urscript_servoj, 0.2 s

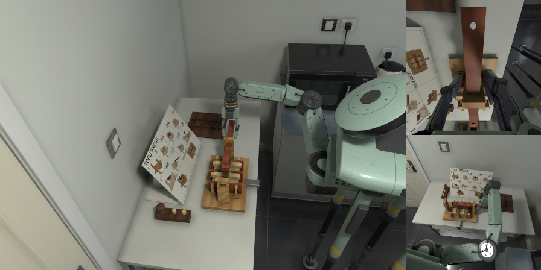R joints 79 112 -81 88 -53 98 96, 666 -209 178, -4 26 -96, -99 -16 0, 49. Torso joints 608. Base. Camera 368 864 1227, 28 -67 -69, -94 -32 -7
servoj([1.3771, 1.9476, -1.4091, 1.5412, -0.9255, 1.7098, 1.6776])
rq_move(152)
set_torso([0.608])
set_base([0.000, 0.000, 0.0000])

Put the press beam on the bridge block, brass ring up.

servoj([1.3799, 1.9998, -1.3706, 1.5238, -0.8924, 1.7496, 1.6906])
set_base([0.000, 0.000, -0.0001])
